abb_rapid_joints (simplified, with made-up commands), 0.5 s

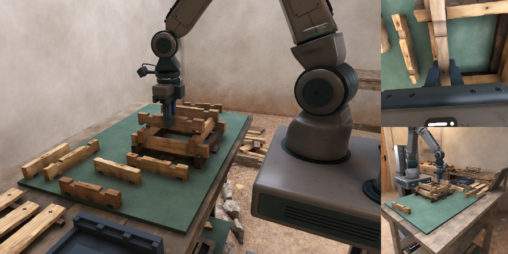R joints 18 21 28 123 -15 39 17, 460 49 128, -1 1 -100, 7 -100 -1, 18. Torso joints 529. Base. Camera 88 676 423, 40 -83 -40, -90 -43 -2
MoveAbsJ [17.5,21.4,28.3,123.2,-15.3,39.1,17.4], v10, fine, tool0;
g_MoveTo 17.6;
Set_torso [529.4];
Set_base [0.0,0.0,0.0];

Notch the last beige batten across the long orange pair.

MoveAbsJ [15.7,23.7,26.4,124.4,-17.6,35.4,19.8], v50, fine, tool0;
g_MoveTo 0.0;
Set_base [0.1,0.0,0.0];
